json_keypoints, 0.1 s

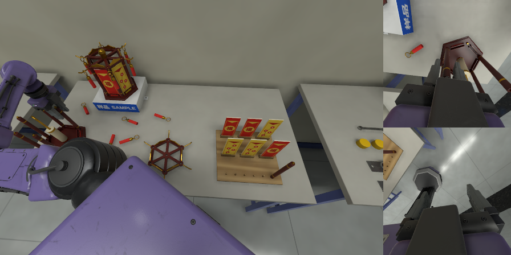R 330 -419 354, 0 0 -100, 0 -100 0, 94. L 103 766 151, 0 0 -100, -85 -53 0, 34. Base. Head 37 57. Camera 106 43 711, 43 33 -84, 61 -80 0
{"right": {"points": [330.0, -419.2, 473.8, 330.2, -362.1, 353.8, 330.4, -476.1, 353.7]}, "left": {"points": [103.3, 765.9, 270.8, 80.3, 751.9, 150.8, 126.1, 780.4, 150.8]}, "base": [0.0, 0.0, 0.000], "head": [0.651, 1.001]}

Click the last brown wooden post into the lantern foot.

{"right": {"points": [329.9, -419.4, 473.7, 330.1, -362.3, 353.7, 330.3, -476.3, 353.6]}, "left": {"points": [104.0, 765.2, 296.7, 80.9, 751.3, 176.7, 126.7, 779.7, 176.7]}, "base": [-0.1, 0.0, 0.000]}
